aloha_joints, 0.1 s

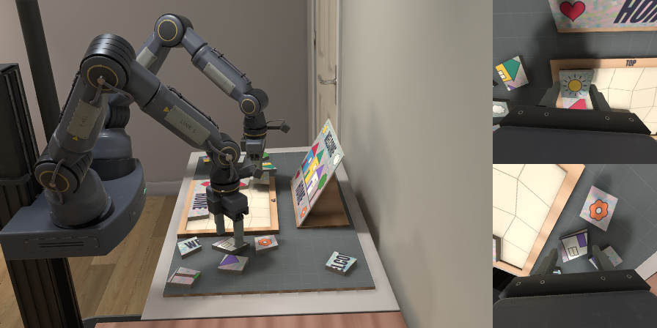R joints 8 33 4 106 -33 44 -17, 448 -249 47, 0 0 -100, 60 -80 0, 67. L joints -21 49 -10 86 -16 51 19, 522 85 56, 0 0 -100, -12 -99 0, 57. Torso joints 506. Base. Camera 535 -1330 697, -3 92 -39, 100 1 -6
[-0.374, 0.862, -0.169, 1.503, -0.273, 0.891, 0.325, 0.52, 0.140, 0.573, 0.070, 1.856, -0.569, 0.769, -0.300, 0.61, 0.506, 0.000, 0.000, 0.000]

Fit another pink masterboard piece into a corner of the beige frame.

[-0.374, 0.865, -0.170, 1.512, -0.275, 0.878, 0.327, 0.49, 0.140, 0.572, 0.070, 1.856, -0.569, 0.768, -0.300, 0.61, 0.506, 0.000, 0.000, 0.000]
